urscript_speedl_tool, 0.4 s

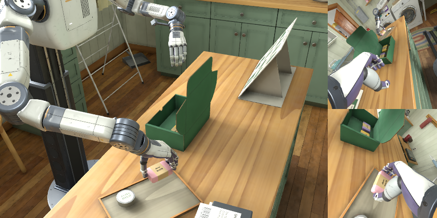R -48 753 807, 0 100 0, 82 0 57, 73, tips 16 4 124, 21 91 125, 4 92 125, -13 92 122, -27 85 110. L 23 671 1410, 0 98 -22, 0 22 98, 48, tips 15 -15 124, 21 -78 125, 4 -78 125, -12 -79 121, -27 -81 109. Base. Camera 1624, -2 55 84, 100 3 0

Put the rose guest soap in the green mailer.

speedl(in_tool([0.210, 0.038, -0.087, -0.01, -0.01, -0.56]), a=5) # right
rq_move(100) # right
set_thumb([-0.004, 0.001, 0.001]) # right
set_index([0.000, 0.000, 0.000]) # right
set_middle([0.000, 0.000, 0.000]) # right
set_ring([0.000, 0.000, 0.000]) # right
set_little([0.000, 0.000, 0.000]) # right
speedl(in_tool([0.000, 0.000, 0.000, 0.00, 0.00, 0.00]), a=5) # left
rq_move(129) # left
set_thumb([0.000, 0.000, 0.000]) # left
set_index([0.000, 0.000, 0.000]) # left
set_middle([0.000, 0.000, 0.000]) # left
set_ring([0.000, 0.000, 0.000]) # left
set_little([0.000, 0.000, 0.000]) # left
set_base([0.000, 0.000, 0.000])
